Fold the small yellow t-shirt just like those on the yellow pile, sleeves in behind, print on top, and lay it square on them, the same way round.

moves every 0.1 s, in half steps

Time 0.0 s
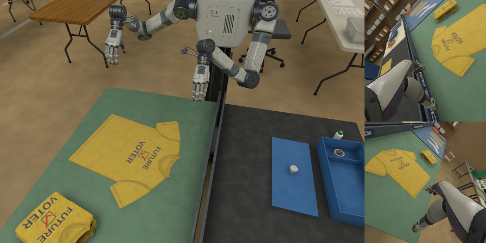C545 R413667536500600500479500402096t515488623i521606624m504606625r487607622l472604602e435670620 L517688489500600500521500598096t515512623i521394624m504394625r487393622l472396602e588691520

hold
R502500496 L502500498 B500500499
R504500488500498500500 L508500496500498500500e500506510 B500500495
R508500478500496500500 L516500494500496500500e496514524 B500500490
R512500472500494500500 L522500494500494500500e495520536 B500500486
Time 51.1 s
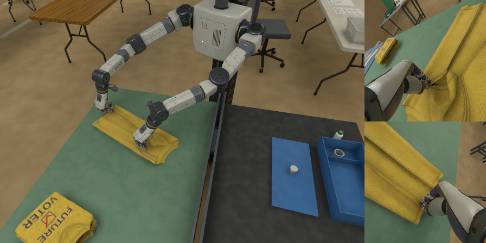C545 R393736505524590536450543425000t514542624i522548625m505549626r487547622l472548609e428671580 L450734440504600503590495542000t513456624i521451625m503452626r487454622l472451609e541668485

hold
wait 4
R500500498t507539477i496478488m501488493r500501500l500501500 Lt507463478i497523488m502512493r500499500l500499501
R498500496t504523488i498492496m500497496r500507500l498507501 L500500498t505479489i499508496m502502496r500492501l499494501
Rt502499498i499507500m500512500r499518502l499514500 Lt502504499i500493500m500487501r500484502l499488501
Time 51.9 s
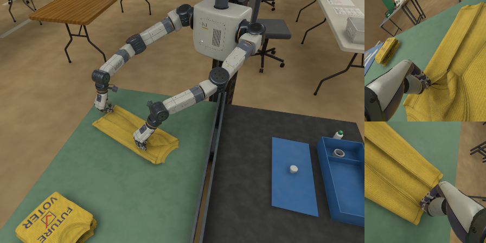C545 R393736505524590536450543425000t514542624i522549625m502549626r487549622l472550610e429671579 L450734440504600502590495542000t513456624i522450626m505451626r487452622l472449610e541668485

R498498496t502486500i500517500m501517501r500517500l500515500 L498500498t501517501i501485500m499487500r500484500l501483500
R498498496t502483501i500517500m501515500l501511500 Lt502518501i499484499m499485499r501489499
R498498496t501484501i500514499r501505498l500507500 Lt501516501m500491499r501494499
R498500498t500495500i500504500m500503499l501504499 Lt500505500i499496500m500496499
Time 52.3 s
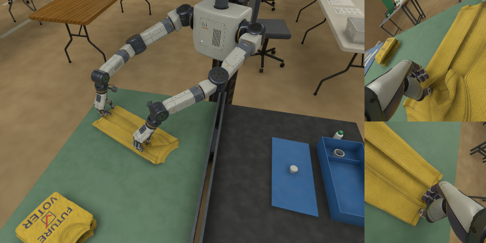C545 R392736504524590536450543425023t515528624i521567625m504566625r487565622l472566610e429671578 L449734440504600502590495542023t515472624i521433625m504434625r488436622l472433610e541668485

Rm499500500r500501500 Lr500498500
Rm500499500 Lt500498500m500501500
Ri500499500l500501500 Li500501500
Ri500499500
Rt500494500i500506500m500506500r500506500l500507500 L500500498t500506500i500495500m500494500r500494500l500494500
R498494498t500492500i500508500m500508500r500508500l500508500 L500488498t500508500i500492500m500492500r500492500l500491500
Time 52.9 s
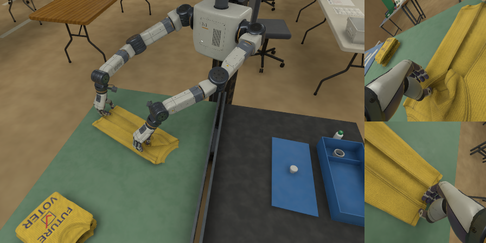C545 R392736504524590536450543425024t515527624i521566625m504566625r487567622l473568609e429671578 L449734440504600502590495542023t515472624i521434625m504434625r488434622l473432610e540668485

R494488496498500500500l500507500 L500472496
R492482494496500502500m500504500 L502460496m500496500
R490480494494500504500 L504458496e516476478
R490476494492500506500 L508468498500494500500
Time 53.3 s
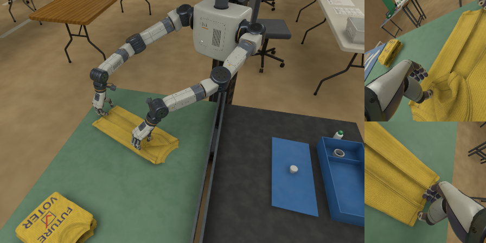C545 R390732503522591534449541424039t515520624i521574625m504574625r487574622l473576609e428669578 L450727439504600502590495542039t515480624i521426625m504426625r488426622l472423610e543665482

R490474494492500506500 L512482498498486500500
R494474494490500506500 L520494502498478500500
R500476496486500508500 L528494504498474502500
R508482500482500512500 L540494507500470502500
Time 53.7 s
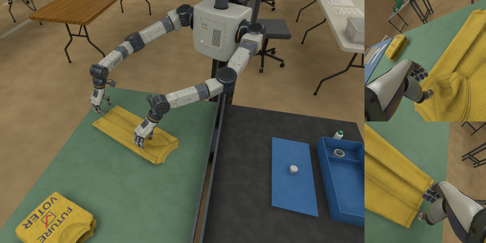C545 R389727502518595527448532421040t515519624i521574625m504574625r487574622l473576609e426669583 L453724439503600501584496554039t515480624i521426625m504426625r488426622l472423610e550663477

R514484504480500514500 L550494515500468502500
R522484506478500514500 L558496519498468502500
R528488506480500512500 L564498523498470502500
R532492504482500510500 L564500523500474502500
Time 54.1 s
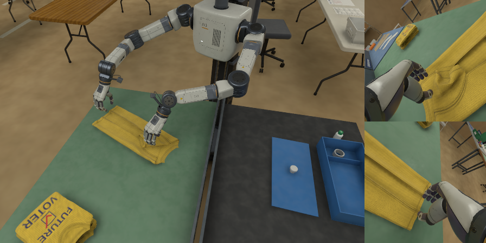C545 R393724502508599513445515418040t515519624i521574625m504574625r487574622l473576609e423672596 L465723443501600500570499572039t515480624i521426625m504426625r488426622l472423610e564664470

R532494504484500510500e493502542 L562500523500478502500
R530496504486500508500 L556502523500480500500
R528498506490500506500 L548500521500484500500
R522500506492500504500 L538500517500488500500e532496492
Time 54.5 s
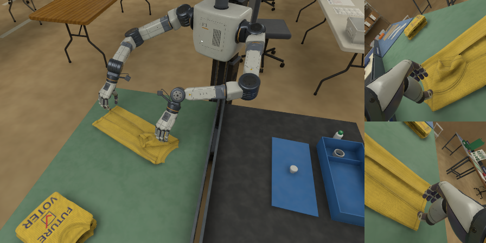C545 R399723502502600503445504417040t515519624i521574625m504574625r487574622l473576609e422672604 L476723447500600500559500581039t515480624i521426625m504426625r488426622l472423610e574665467

R518500504494500504500 L532500514500490500500
R512502504496500502500 L520500510
hold
R500500500
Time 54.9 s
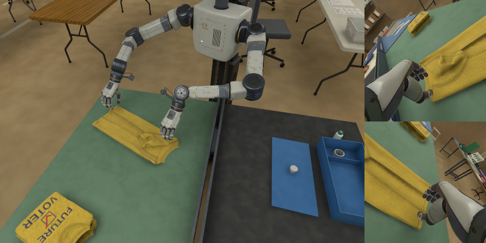C545 R401723503500600500445500417040t515519624i521574625m504574625r487574622l473576609e422673606 L481723449500600500555501583039t515480624i521426625m504426625r488426622l472423610e578664467

hold
hold
R500506500 L500506500
R500512500 L500512500
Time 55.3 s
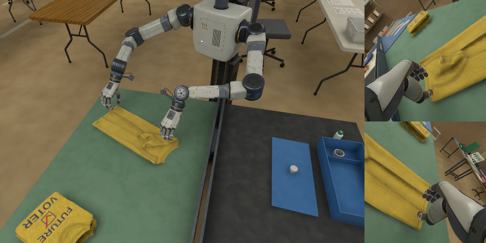C545 R401723503500600500445500417040t515519624i521574625m504574625r487574622l473576609e422673606 L481723449500600500555500583039t515480624i521426625m504426625r488426622l472423610e578664467

R500518500 L502520500
R500524500 L502524498
R500530500 L502530498
R500536500 L502534498
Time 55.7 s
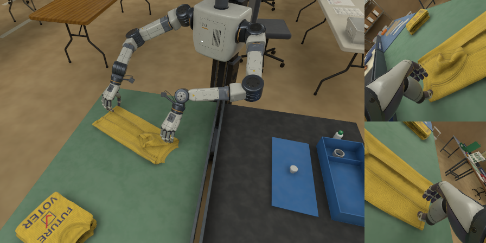C545 R401729503500600500445500417040t515519624i521574625m504574625r487574622l473576609e423675606 L481728449500600500555500583039t515480624i521426625m504426625r488426622l472423610e578667467

R500538500 L502536498
R500538500 L504538498
R500532500 L502532498
R500526500 L502526500
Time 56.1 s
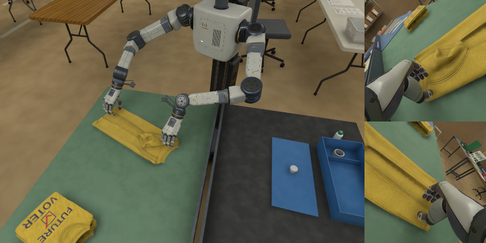C545 R401736503500600500445500417040t515519624i521574625m504574625r487574622l473576609e424678605 L482735448500600500555500583039t515480624i521426625m504426625r488426622l472423610e578671469

R500520500 L502520500
R500514500 L502514498
Rt500500501 L500508498
hold
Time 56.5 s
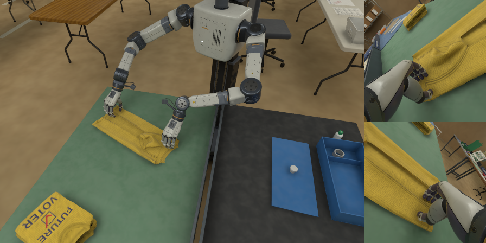C545 R401738503500600500445500417040t515519624i521574625m504574625r487574622l473576609e425679605 L482738448500600500556500583039t515480624i521426625m504426625r488426622l472423610e578672469

Lt500501500
R498506500
hold
R502506502 L502502502t500501501
R504506506 L504502504
R508506510 L506502506
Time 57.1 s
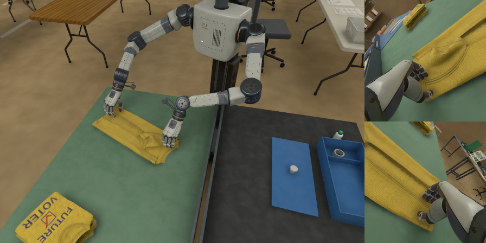C545 R401738503500600500445500417039t515520625i521574625m504574625r487574622l473576609e425679605 L482738449500600500555500583039t515480624i521426625m504426625r488426622l472423610e578672469

R510506514500502500500 L510502510e508494496
R514506518 L512502512
R516506520t500497500 L512502514500502500500
R520506522t500496500 L514504516
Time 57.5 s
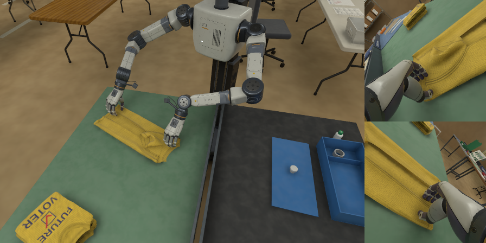C545 R404738506500600500444500417037t515522624i521574625m504574625r487574622l473576609e425679609 L484738451500600500556500583039t515480625i521426625m504426625r488426622l472423610e580671468

R522506526500502500500 L518504520500502500500
R526506530t500495500 L522502524t499502500
R529506534500502500500 L524502526500502500500
R531506536e499492534 L526504526502504500500
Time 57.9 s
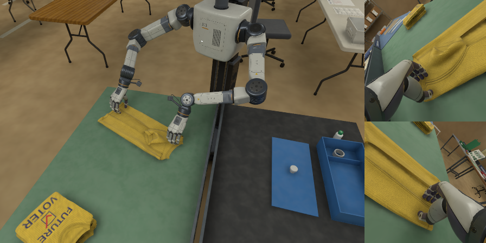C545 R409738511500600500443500418039t515520624i521574625m504574625r487574622l473576609e425679615 L489738456499600500557501582039t515480625i521426625m504426625r488426622l472423610e585672468

R533506538502504500500t501496501 L526504528
R535506537 L528502530500502498500t500503500
R535504537 L528502530500502498500
R535506537500502498500 L526502530500504500500
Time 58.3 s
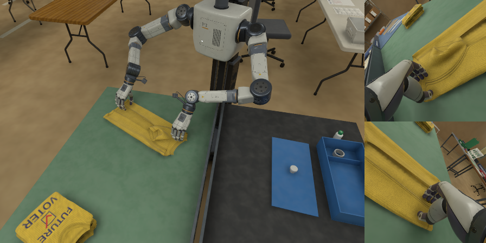C545 R416738519499600500442500419039t515520624i521574625m504574625r487574622l473576609e425678621 L494738461500600500558500581040t515481624i521426625m504426625r488426622l472423610e590672468

R533506538 L526502528
R530506534500502500500 L524502526e520498498
R528506532500502500500t500496501 L522502524500502500500t500501500e516496498
R526506528 L518502520
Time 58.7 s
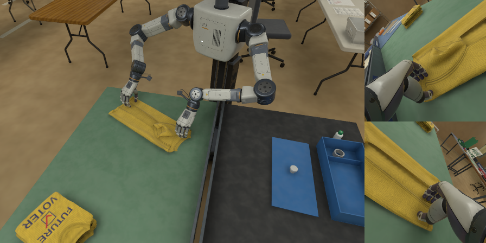C545 R421738525500600500440499420039t515520624i521574625m504574625r487574622l473576609e425677627 L499738467499600500560500580040t515481624i521426625m504426625r488426622l472423610e594672468

R522506526502502500500 L518502518
R518506522502502500500 L514502516
R516506518t500497500 L512502514500502498500
R512506516 L510502510
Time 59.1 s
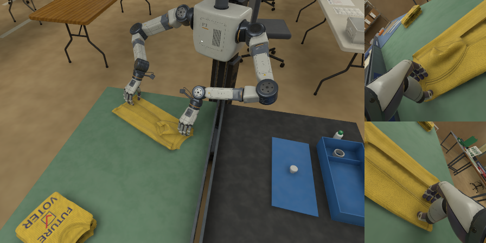C545 R425738529500600500440500420040t515519625i521574625m504574625r487574622l473576609e425676630 L502738470500600500560500580040t515481624i521426625m504426625r488426622l472423610e597673468

R510506514500502500500 L508502508
R508506512 L506502506
hold
hold
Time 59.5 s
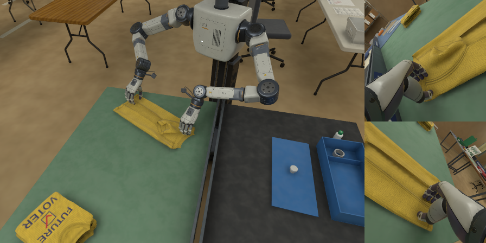C545 R427738531500600500439500421040t515519625i521574625m504574625r487574622l473576609e426676632 L504738471500600500561500580040t515481624i521426625m504426625r488426622l472423610e598673468

Rt499497500
hold
R502504502r500501500l500501500 Lr500499500
R500494502 L498492500t500502500
R500480500 L498480502
R498464498 L496468502
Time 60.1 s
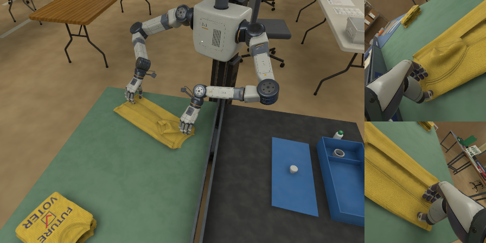C545 R427737531500600500439500421042t515517624i521574625m504574625r487575622l473577609e425676632 L504737472500600500561500580041t515482624i521426625m504426625r488425622l472423610e598672468

R498454496500496500500t500501500 L494460504500502502500t500499500
R498456492500486500500t500502500 L490458508500506500500t500499500
R498460486500476500500e490470500 L484460512500510500500e488476490
R498466480500470500500 L478464518500512500500
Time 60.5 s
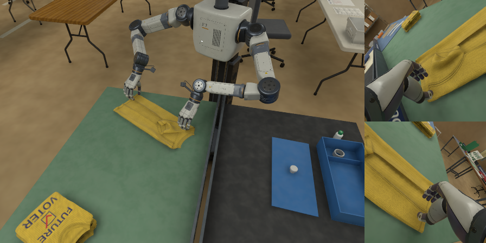C545 R427729530500600500444500417041t515518625i521574625m504574625r487575622l473577609e424671632 L502730473500600500563500578041t515481624i521426625m504426625r488425622l472423610e597669467

R496472474500468500500 L474470524500514500500
R498482472500472500500 L474478526500512500500
R500488472500476500500 L476486524502510500500
R500496478500482500500 L480492518502508500500
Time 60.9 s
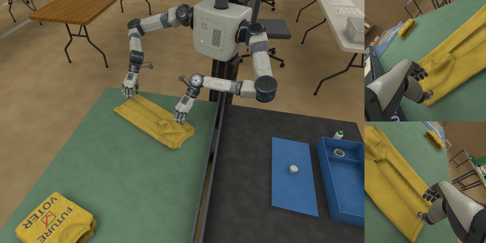C545 R426724524499600500464500407041t515518625i521574625m504574625r487575622l473577609e422669629 L497724478500600500570500572040t515481624i521426625m504426625r488425622l472423610e592667466

R500498482500488498500 L484496512500506500500
L490500510
R500498496498498500500 L496500504
hold
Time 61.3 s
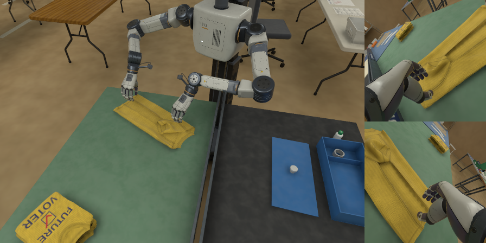C545 R426723522500600500470500405041t515518625i521574625m504574625r487575622l473577609e422669627 L494723480500600500572500570040t515481624i521426625m504426625r488425622l472423610e590667466

hold
hold
B500500495
B500500482
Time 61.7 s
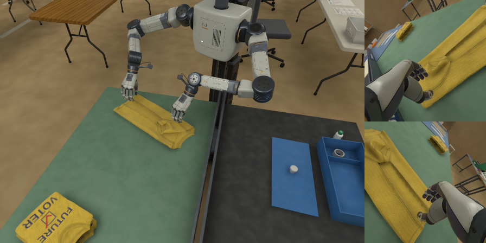C545 R426723522500600500469500405041t515518625i521574625m504574625r487575622l473577609e422669628 L494723480500600500572500569040t515481624i521426625m504426625r488425622l472423610e589667466

B500500469
B500500467
R498502502 B500500477
hold
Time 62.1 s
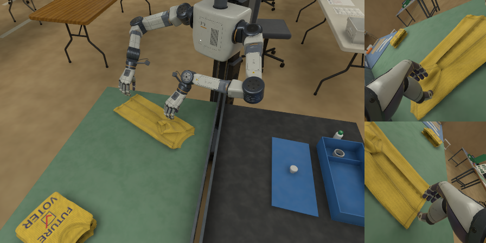C545 R420723534500600499461499408041t515518625i521574625m504574625r487575622l473577609e426669640 L484723486500600500578500563040t515481624i521426625m504426625r488425622l472423610e578667464

hold
hold
hold
hold
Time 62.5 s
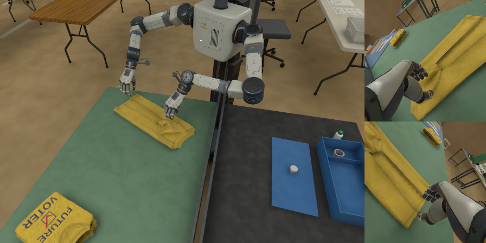C545 R420723534500600500461500408041t515518625i521574625m504574625r487575622l473577609e426669640 L485723486500600500578500563040t515481624i521426625m504426625r488425622l472423610e578667464

R496500498500496500500 L494498506500504500500
R494500492500492500500 L490498512500508500500
R492500488500490500500 L486496516500510500500
R490500490500488500500 L482496518500512500500
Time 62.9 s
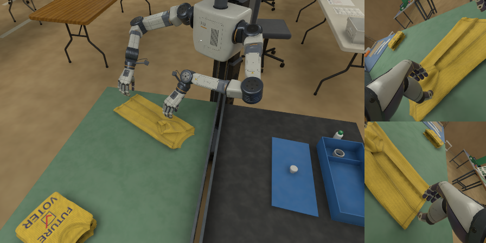C545 R419723533500600500465500406041t515518625i521574625m504574625r487575622l473577609e425669639 L483723488500600500580500559040t515481624i521426625m504426625r488425622l472423610e577667464

R488500490500486500500 L480496520500514500500
R488500488500484500500 L478498522500514500500
R486500484500482500500 L476498524500516500500
R486500484500480500500 L472496528500520500500
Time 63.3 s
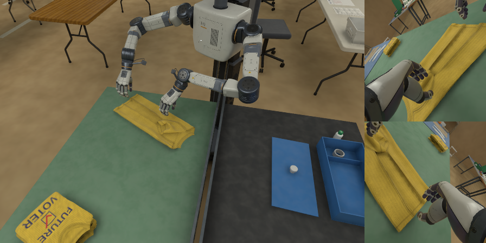C545 R416723530500600500476500403041t515518625i521574625m504574625r487575622l473577609e425669636 L478722493500600500586500551040t515481624i521426625m504426625r488425622l472423610e573667464

R484502482500478500500 L468496532500522500500
R482502482500476500500 L465496537500524500500e466492507
R480502480500472500500 L461498539500526500500e462490507
R478502480500470500500 L457496543500528502500e458492511
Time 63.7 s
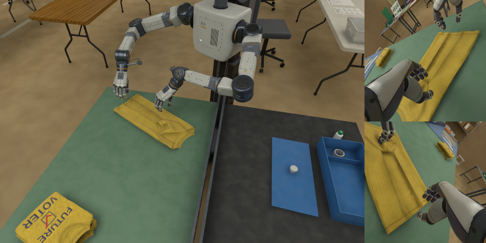C545 R413724527500600500490500400041t515518625i521574625m504574625r487575622l473577609e424670632 L472721499501600500593499538040t515481624i521426625m504426625r488425622l472423610e566666466

R480502478500468500500 L453498547500532500500
R480502478500466500500 L449498551500534500500
R480504478500464500500 L445498553500534500500
R480502478500462500500 L443498555500536502500
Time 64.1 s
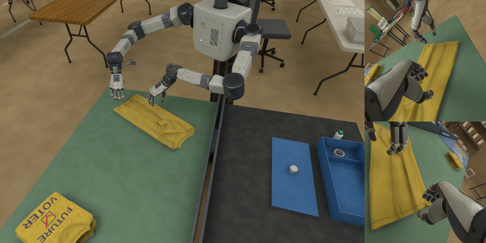C545 R409724523500600500514500401041t515518625i521574625m504574625r487575622l473577609e423671624 L462721508501600500599499516040t515481624i521426625m504426625r488425622l472423610e556665469

R482502480498462500500 L439500555500538500500e440490527
R484504482498462500500 L437502557500538500500e434488533
R486504484498462498500 L431504561500538500500e429488541
R486506484496464498500 L425508563500538498500
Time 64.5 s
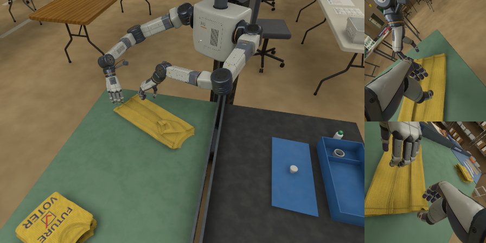C545 R405725518501600499543499410041t515518625i521574625m504574625r487575622l473577609e424673613 L448721521501600499599499486040t515481624i521426625m504426625r488425622l472423610e542663476

R486506482494464498500 L423514563500538498500
R488508486496466498500 L425516561500538498500
R490508488498468498500 L435516553500536500500
R492506490498470498500 L445516547500532500500
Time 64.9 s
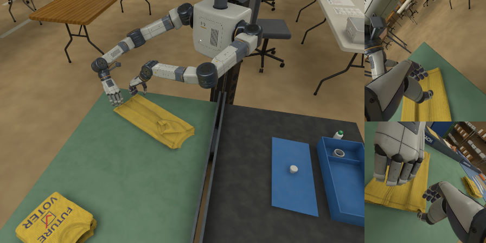C545 R403727515503600497563495423041t515518625i521574625m504574625r487575622l473577609e425673602 L432724534503600499592497460040t515481624i521426625m504426625r488425622l472423610e527664490

R496506492496472498500 L455516537498530500500
R496506494496474498500 L464516529498528500500
R496510496498478498500 L476514518498524500500
R498508498500484498500 L486514510500518500500
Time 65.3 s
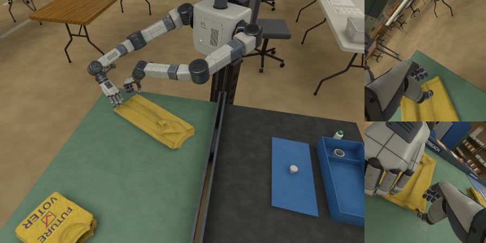C545 R402728514506600495576492436041t515518625i521574625m504574625r487575622l473577609e428672591 L425728540503600497582496443040t515481624i521426625m504426625r488425622l472423610e519667502

R500508500500490500500 L492512506500510500500
R500508500 L494510504
R500510500 L496510504
R500510500 L496510504
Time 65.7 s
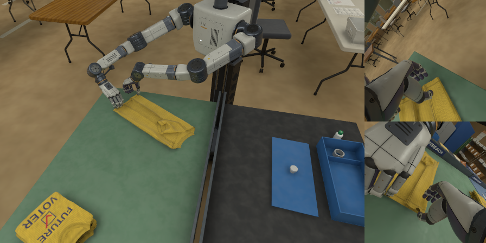C545 R402730514506600495579492439041t515518625i521574625m504574625r487575622l473577609e429671588 L423730541503600497579496439040t515481624i521426625m504426625r488425622l472423610e517669506

R500510500 L498508502
R500508500 L498506500
L500504500
R500502500 L500502500
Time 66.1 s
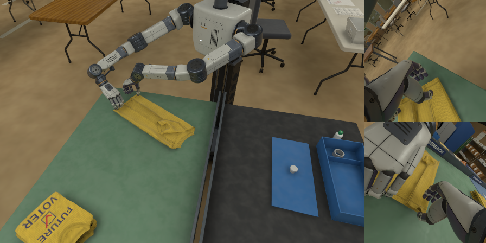C545 R402731514506600495579492439041t515518625i521574625m504574625r487575622l473577609e429672587 L423731541503600497579496439040t515481624i521426625m504426625r488425622l472423610e517669507

hold
hold
R500504500 L500504500
R500506500 L500506500
